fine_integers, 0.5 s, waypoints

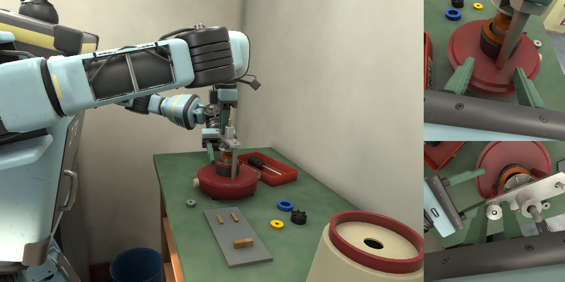R 477 83 169, 0 0 -100, -12 -99 0, 22. L 488 104 66, -7 -89 -45, -100 8 0, 59. Base. Camera 221 -726 399, 25 92 -30, 97 -25 3
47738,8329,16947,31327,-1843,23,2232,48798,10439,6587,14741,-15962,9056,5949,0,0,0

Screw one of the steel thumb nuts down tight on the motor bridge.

47747,8349,16936,25561,-18200,-8,32,48733,10569,5726,14829,-16159,9005,5949,4,10,1
